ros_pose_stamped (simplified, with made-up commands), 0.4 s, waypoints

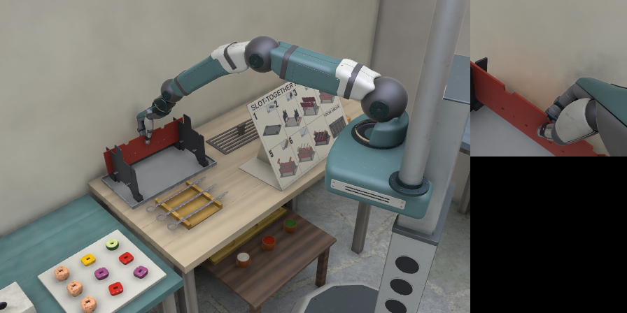R 818 64 105, 1 25 -97, 96 -29 -7, 0, tips 14 41 124, 18 54 124, 5 53 125. Base. Camera -146 1130 1042, 40 -70 -59, -88 -48 -2
pose: {position: {x: 0.8183, y: 0.0637, z: 0.1052}, orientation: {x: -0.799, y: -0.588, z: -0.078, w: 0.100}}
gripper: {position: 0.0000}
thumb: {thumb_x: 0.0136, thumb_y: 0.0410, thumb_z: 0.1243}
index: {index_x: 0.0184, index_y: 0.0535, index_z: 0.1244}
middle: {middle_x: 0.0045, middle_y: 0.0535, middle_z: 0.1248}
base: {forward: 0.0000, left: 0.0000, turn_left: 0.000}

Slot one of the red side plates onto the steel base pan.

pose: {position: {x: 0.8175, y: 0.0646, z: 0.1053}, orientation: {x: -0.799, y: -0.588, z: -0.078, w: 0.100}}
gripper: {position: 0.0133}
thumb: {thumb_x: 0.0135, thumb_y: 0.0290, thumb_z: 0.1239}
index: {index_x: 0.0173, index_y: 0.0645, index_z: 0.1249}
middle: {middle_x: 0.0045, middle_y: 0.0631, middle_z: 0.1251}
